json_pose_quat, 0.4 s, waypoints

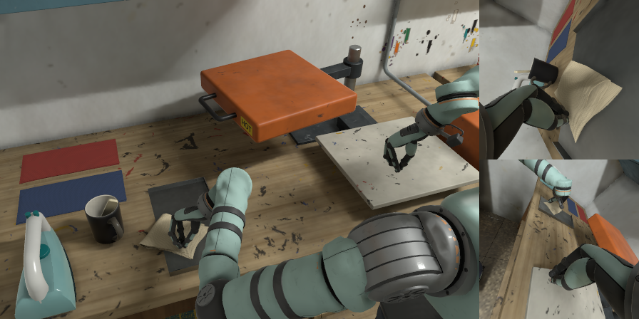R 386 -44 178, -6 -9 -99, 57 82 -11, 0, tips 9 36 104, 18 40 105, 3 43 105. L 453 463 30, -23 27 -93, -55 -83 -11, 0, tips 13 -35 104, 18 -42 105, 4 -42 105. Camera -271 556 832, 75 -24 -61, -32 -95 -1
{"right": {"position": [0.386, -0.044, 0.178], "rotation": [0.018, -0.298, -0.953, 0.050], "gripper": 0.000, "thumb": [0.009, 0.036, 0.104], "index": [0.018, 0.040, 0.105], "middle": [0.003, 0.043, 0.105]}, "left": {"position": [0.453, 0.463, 0.030], "rotation": [0.100, -0.943, 0.278, 0.152], "gripper": 0.000, "thumb": [0.013, -0.035, 0.104], "index": [0.018, -0.042, 0.105], "middle": [0.004, -0.042, 0.105]}}

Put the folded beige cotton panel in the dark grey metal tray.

{"right": {"position": [0.386, -0.044, 0.177], "rotation": [0.018, -0.297, -0.953, 0.052], "thumb": [0.011, 0.039, 0.102], "index": [0.018, 0.040, 0.104], "middle": [0.003, 0.042, 0.105]}, "left": {"position": [0.453, 0.463, 0.024], "thumb": [0.014, -0.039, 0.103], "index": [0.018, -0.039, 0.105], "middle": [0.004, -0.042, 0.104]}}
